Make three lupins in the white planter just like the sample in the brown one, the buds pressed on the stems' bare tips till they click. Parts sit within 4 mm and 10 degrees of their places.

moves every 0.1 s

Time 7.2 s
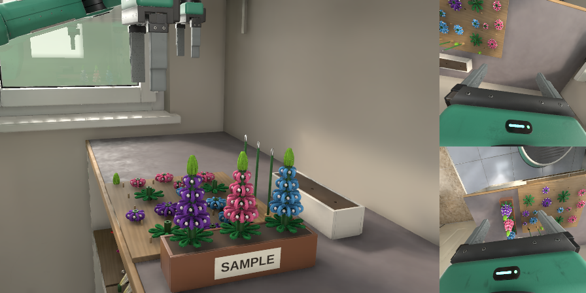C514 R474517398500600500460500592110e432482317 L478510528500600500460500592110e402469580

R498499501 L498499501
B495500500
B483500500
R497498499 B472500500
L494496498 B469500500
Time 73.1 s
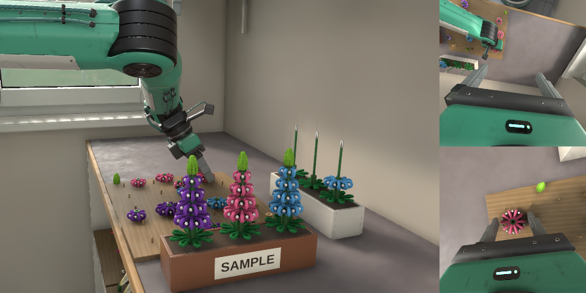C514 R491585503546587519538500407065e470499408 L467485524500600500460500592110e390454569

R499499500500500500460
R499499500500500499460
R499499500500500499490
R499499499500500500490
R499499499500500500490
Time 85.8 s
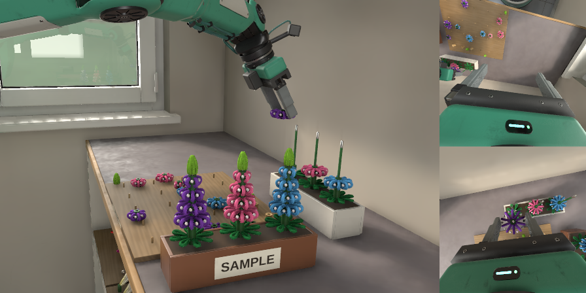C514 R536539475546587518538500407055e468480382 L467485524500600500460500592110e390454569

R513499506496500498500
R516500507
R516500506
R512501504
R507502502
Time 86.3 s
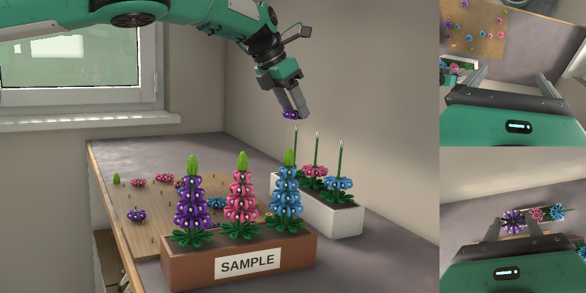C514 R543539478548587515538496407055e469482390 L467485524500600500460500592110e390454569

R502503501
R500504500
R499505500
R499507500
R499509500
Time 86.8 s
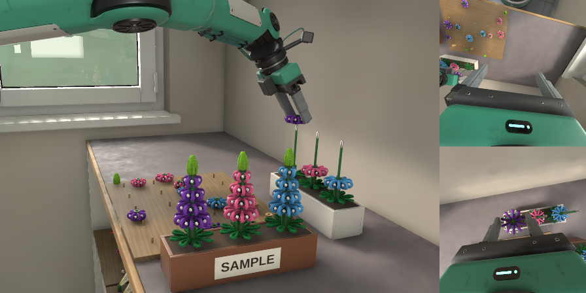C514 R544542479548586516538496407055e469483391 L467485524500600500460500592110e390454569

R498514500
R498526500e502510506
R499538500
R500542501
R499540501
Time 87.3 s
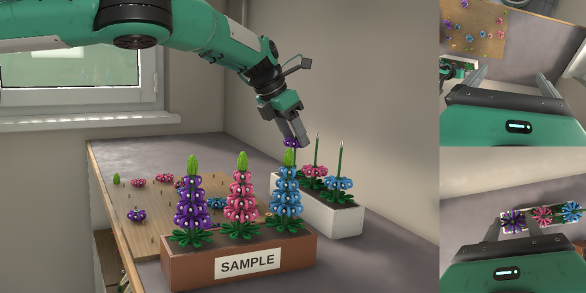C514 R544558479548587515537496407055e470489392 L467485524500600500460500592110e390454569

R498526500
R498512499500500500510
hold
R498500500
hold
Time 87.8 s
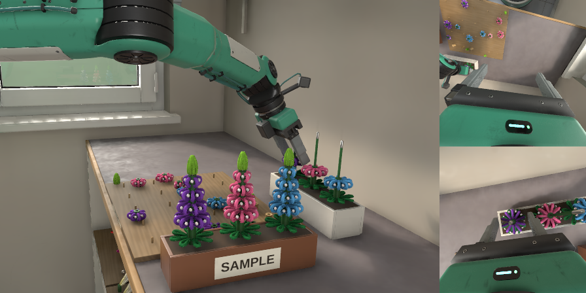C514 R544566479547587515538496407065e470493393 L467485524500600500460500592110e390454569

hold
R499499500
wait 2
R493492498
R486485496500500500492
R475478492
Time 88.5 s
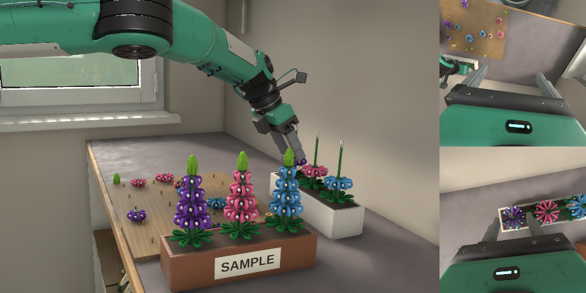C514 R541562478547587515537496407057e470491391 L467485524500600500460500592110e390454569

R466480489
R458494484
R453512481501500500500e494498469
R450524479502500501500e494505470
R450525479e493506470
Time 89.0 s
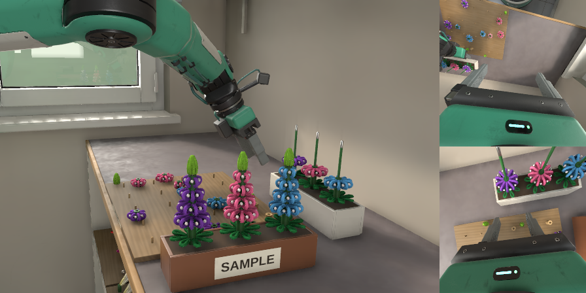C514 R521563469548586517538497407057e467488375 L467485524500600500460500592110e390454569

R451525479501500501500
R454524480501500501500
R464519485
R476512491
R487505496
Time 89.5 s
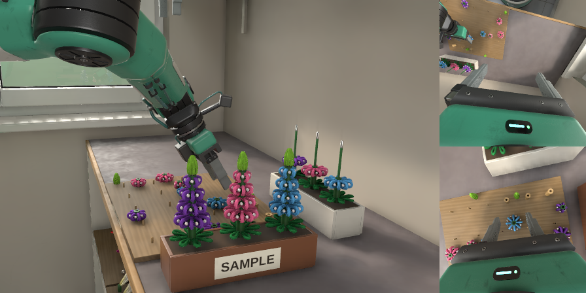C514 R501574460547587518538499407057e465493363 L467485524500600500460500592110e390454569

hold
R499499500501500500500
hold
hold
R499504501e502500505
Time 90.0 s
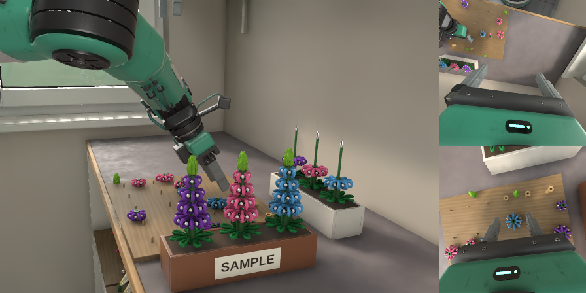C514 R500574459546587519537500407057e464493362 L467485524500600500460500592110e390454569

R499511502
R499519502499499500500
R499523501
R498519500
R498512500
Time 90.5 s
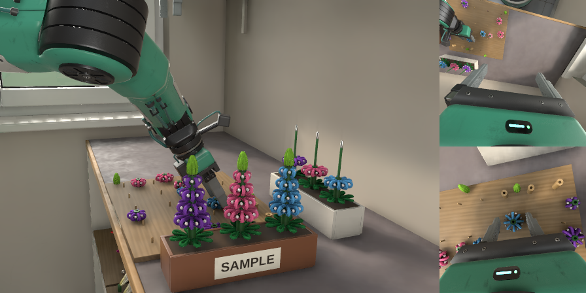C514 R500584460546587519538500408057e465497365 L467485524500600500460500592110e390454569

R499505500
hold
hold
R499499500500500500460
R499499500500500500460
R499499500500500500460
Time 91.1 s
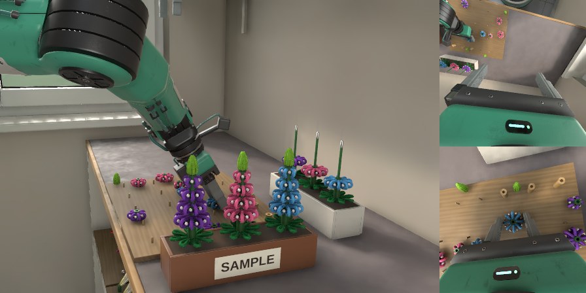C514 R500585460546587519538500408048e465498365 L467485524500600500460500592110e390454569

R499499500500500500490
R499499501500500500490
R499499501500500500490
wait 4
R498491500
R499482499e499490498
R505471497e498483497
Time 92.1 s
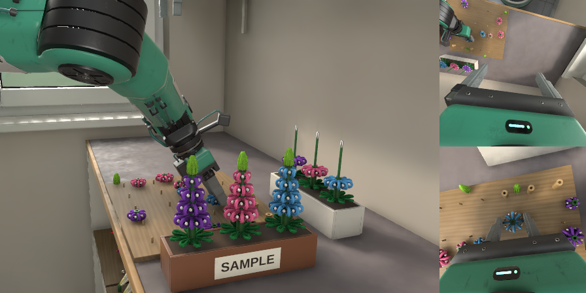C514 R500583460546587519538500408048e465497364 L467485524500600500460500592110e390454569

R513466494e497482495
R525464489e495483491
R536466484
R541468481
R542467481
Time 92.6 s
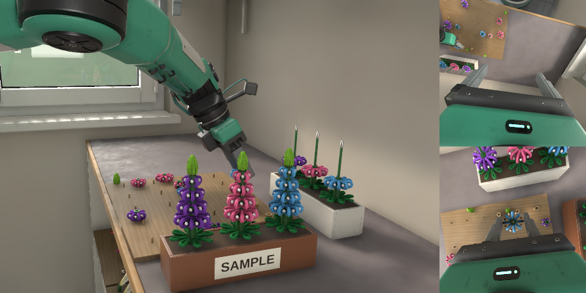C514 R515565454546587519538500408048e462488359 L467485524500600500460500592110e390455569

R541468481
R542467481
R542467481e500491503
R541467481500501500500e502491507
R540468482
